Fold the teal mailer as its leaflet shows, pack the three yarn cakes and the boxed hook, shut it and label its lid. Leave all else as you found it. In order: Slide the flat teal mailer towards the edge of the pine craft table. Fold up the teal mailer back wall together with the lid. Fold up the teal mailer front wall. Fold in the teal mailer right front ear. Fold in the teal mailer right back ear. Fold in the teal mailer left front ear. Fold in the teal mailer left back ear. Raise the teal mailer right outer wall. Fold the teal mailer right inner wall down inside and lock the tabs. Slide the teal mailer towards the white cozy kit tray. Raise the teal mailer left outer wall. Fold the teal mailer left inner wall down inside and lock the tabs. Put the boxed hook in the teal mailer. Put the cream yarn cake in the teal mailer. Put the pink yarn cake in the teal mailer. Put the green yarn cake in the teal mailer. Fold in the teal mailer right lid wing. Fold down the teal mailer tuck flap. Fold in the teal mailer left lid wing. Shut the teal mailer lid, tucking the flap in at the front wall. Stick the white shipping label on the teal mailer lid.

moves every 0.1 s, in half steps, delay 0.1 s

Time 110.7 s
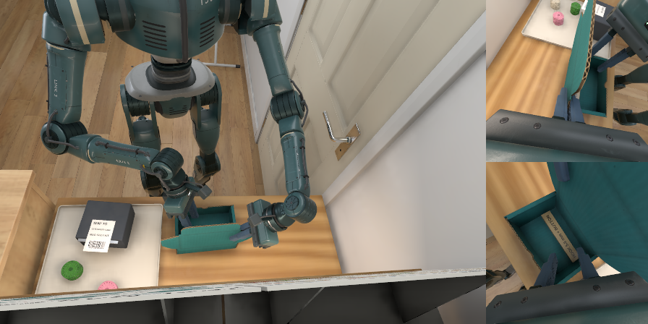C556 R490698321530588464468474409038e405666365 L522689311436576490484500599002e554644391

R411490477504546490500
R404492472507544493500
R401492470508542491500
R399490468508542491500
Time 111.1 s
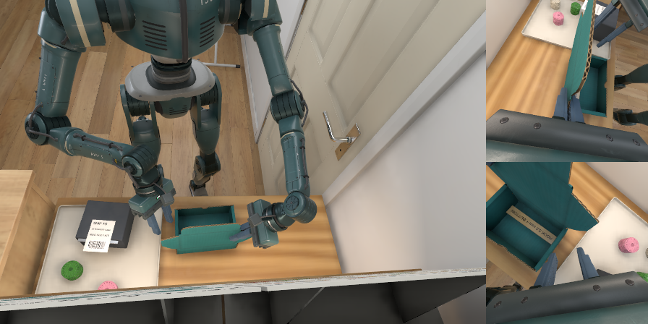C556 R473696316524588459441480422038e395666369 L522689311436576490484500599002e554644391

R398492467508542491500
R401492467508542491500
R406492461508540494500
R415492453508536494500
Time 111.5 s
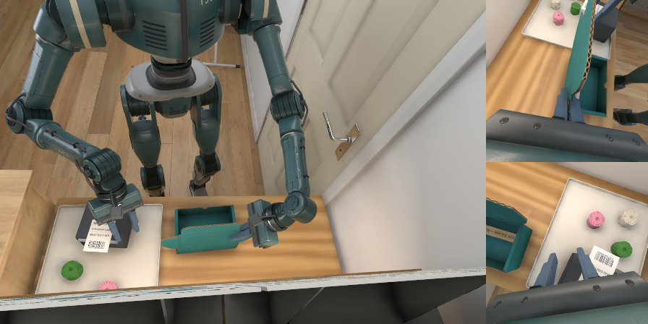C556 R448693308516590459416490446038e382662374 L522689311436576490484500599002e554644391

R423492441510532496500
R432492430511528497500
R439492420510524499500
R446492416510522499500
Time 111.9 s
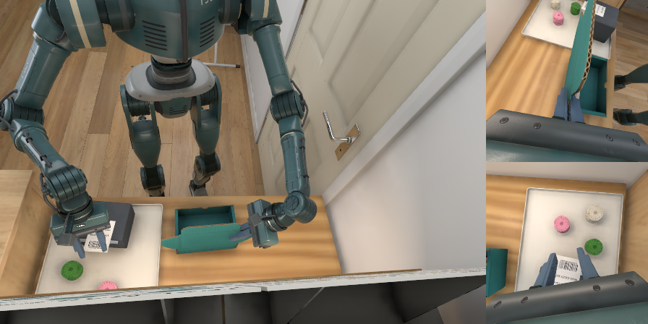C556 R434692295510592463407495463038e380660372 L522689311436576490484500599002e554644391

R453498417510520499500
R457510421510518499500
R467536434507518499500
R478566451503518500500
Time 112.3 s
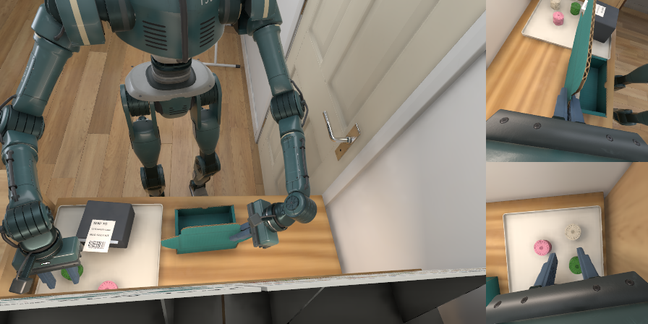C556 R424695276507595469402500479038e388655359 L522689311436576490484500599002e554644391

R488566472501514501500
R496536490
hold
hold
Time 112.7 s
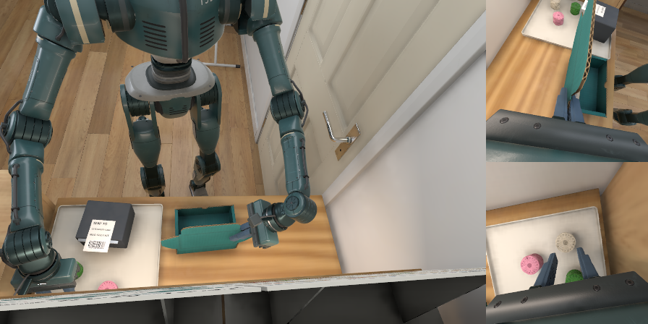C556 R422703272504595470401500485038e392656358 L522689311436576490484500599002e554644391

hold
hold
R503512483500500500526
R504524470
R505532475
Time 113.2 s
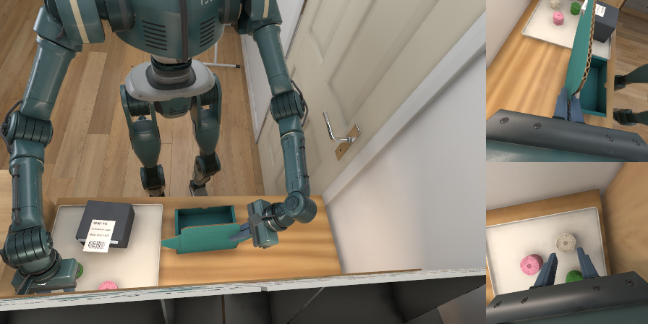C556 R422705270504595470401500485045e395655356 L522689311436576490484500599002e554644391

R501534484
R500532489
R500526492
R501516496
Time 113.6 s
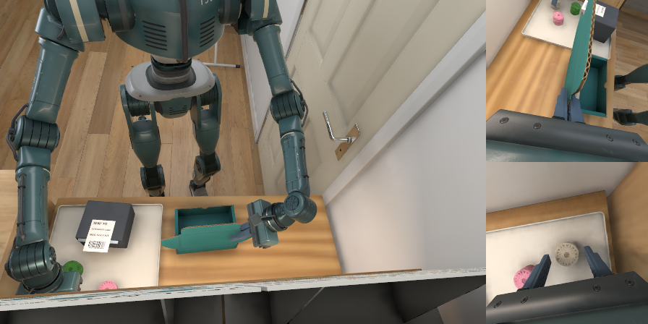C556 R423712266504595470401500485064e399655354 L522689311436576490484500599002e554644391

hold
hold
hold
hold
R500500500500500500471
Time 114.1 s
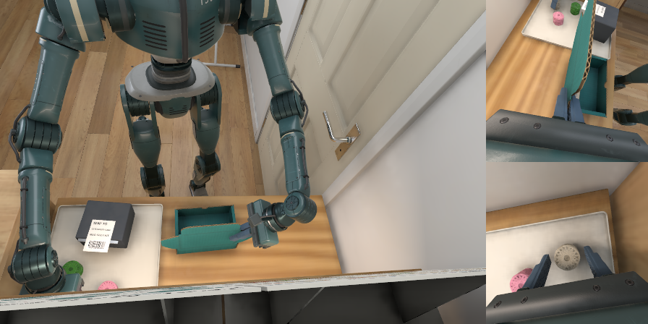C556 R423714266504595470401500485064e399655354 L522689311436576490484500599002e554644391

hold
hold
hold
hold
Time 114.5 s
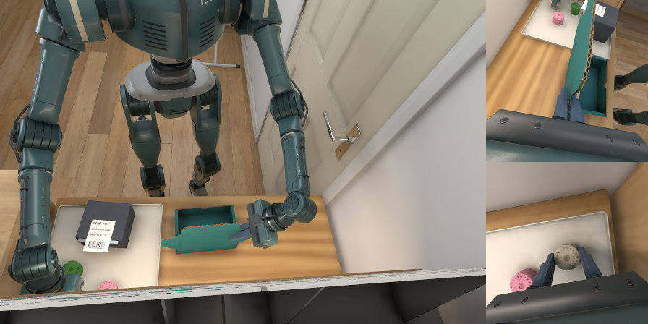C556 R423714266504595470401500485042e399655354 L522689311436576490484500599002e554644391

hold
R500496500
R500472503
R499446507
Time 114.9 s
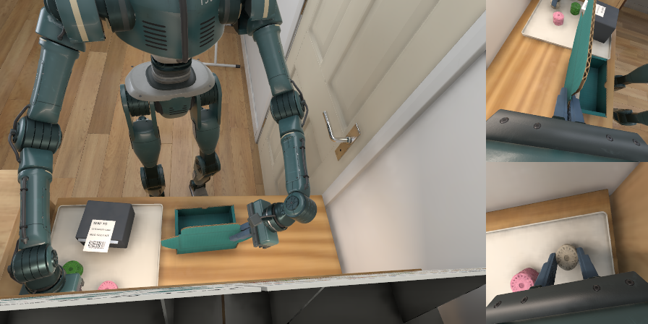C556 R423711266504595470401500485038e398655354 L522689311436576490484500599002e554644391

R499436510500500500497
R499436513
R503440517
R507448524499500499500
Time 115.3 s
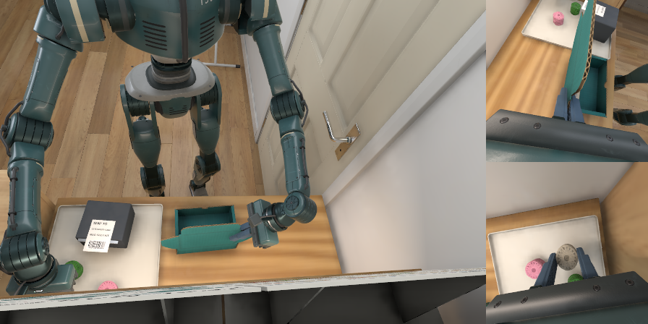C556 R423697269504595469401499485038e393653355 L522689311436576490484500599002e554644391

R514460537
R523472551497500500500
R534486565494500500500
R542496577493500499500
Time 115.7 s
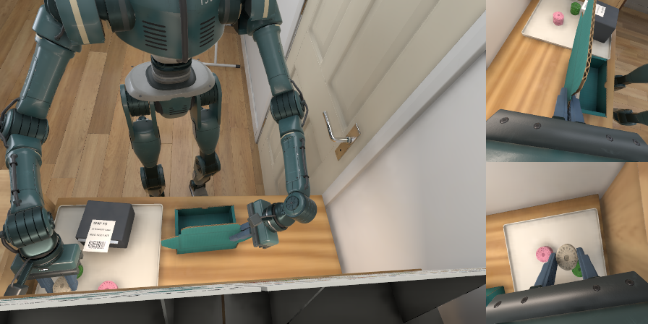C556 R427691278504594467401499485037e390655359 L522689311436576490484500599002e554644391

R546502585494500497500
R549506584494500497500
R554508582493500499500
R561508574
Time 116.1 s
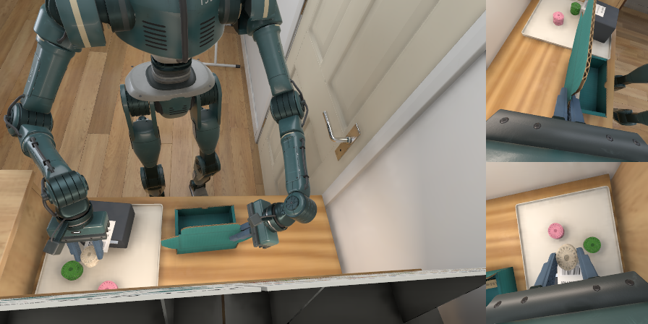C556 R438691298506592461401500485037e386663372 L522689311436576490484500599002e554644391

R570508566497500500500
R578508557496500499500
R587510549
R592510543499498499500
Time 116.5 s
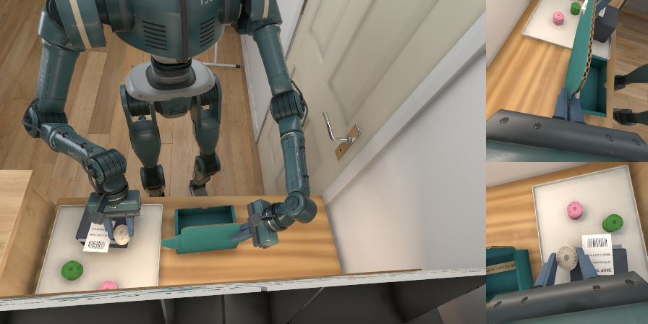C556 R455693311506591459401500485037e395669376 L522689311436576490484500599002e554644391

R594510542497498500500e562516497
R594510542
R592508537
R594508536503500500500
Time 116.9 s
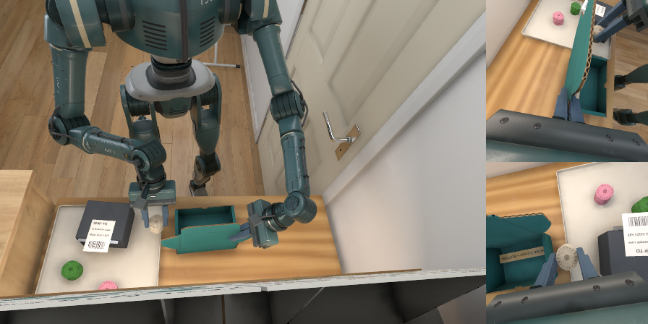C556 R475695320506590458401500485037e409672375 L522689311436576490484500599002e554644391

R596506530508500500500
R599506522513500501500
R599504516514500503500
R592502515516500501500
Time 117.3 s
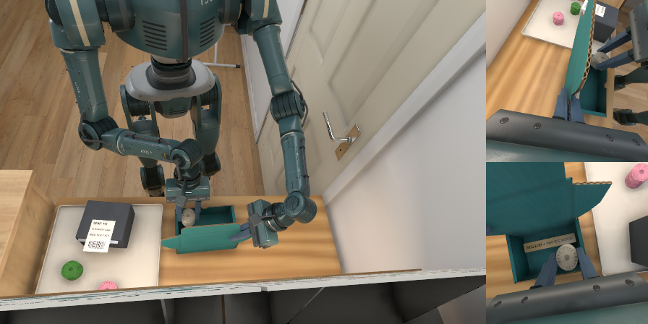C556 R497697326505594465401499485037e430671374 L522689311436576490484500599002e554644391

R558500509
R520500503503498500500
R500502500
R497500500501500499500
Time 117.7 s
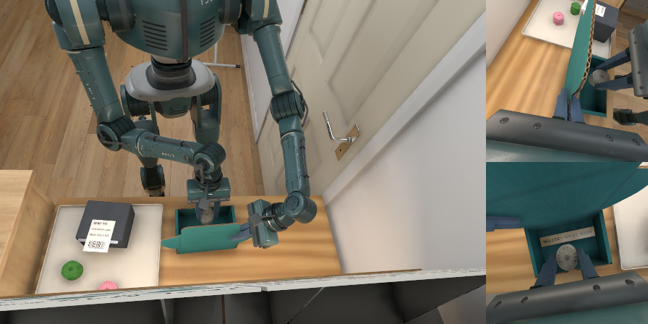C556 R504697327504595469401500484037e437669373 L522689311436576490484500599002e554644391

hold
R500500500500500500500
R500504500
R499520501
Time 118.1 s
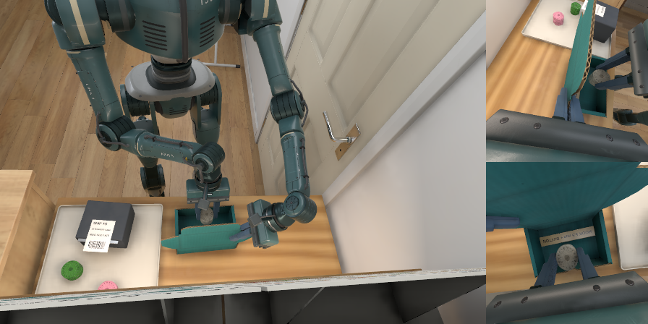C556 R504697327505595470401500485037e437669373 L522689311436576490484500599002e554644391

R499538504
R499546504500502500500e487508507
R499544501
R499540501
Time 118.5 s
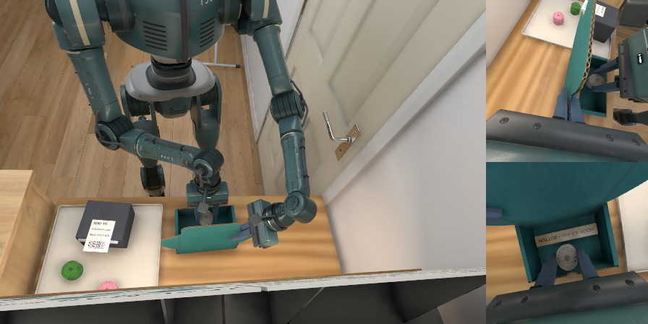C556 R504706327504595470401500486037e435670375 L522689311436576490484500599002e554644391

R499536501
R500530500
R500522497
R503512491
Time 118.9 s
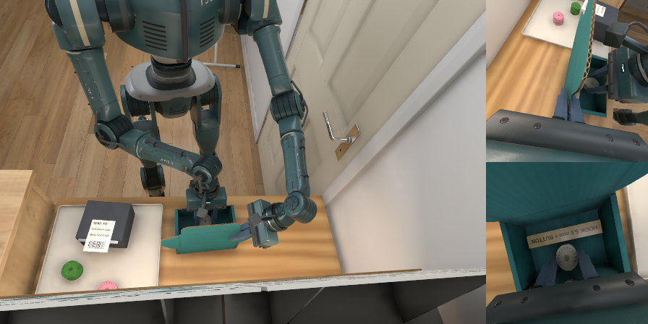C556 R504713327504595470401500486037e434671376 L522689311436576490484500599002e554644391

R503504483
R504498479
R503500477
R503500477
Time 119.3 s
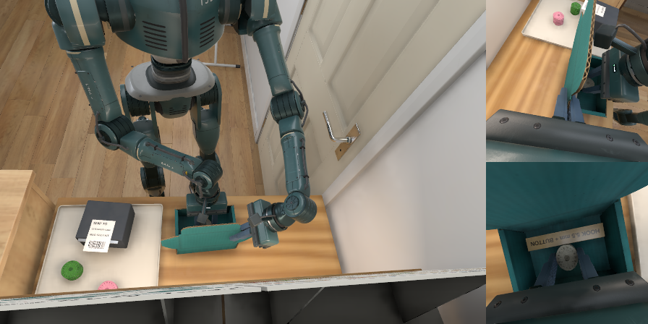C556 R504713323504595470401500486037e436670374 L522689311436576490484500599002e554644391

R501500479
R501500484
R501500490
R501500496
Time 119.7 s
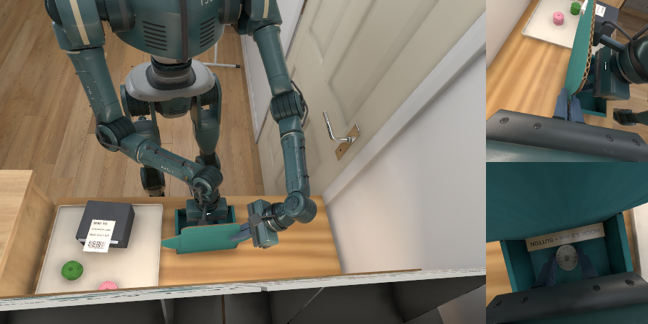C556 R505713320504595470401500486037e437669373 L522689310436576490484500599002e554644391

R501500499
hold
hold
R500500500500500500516
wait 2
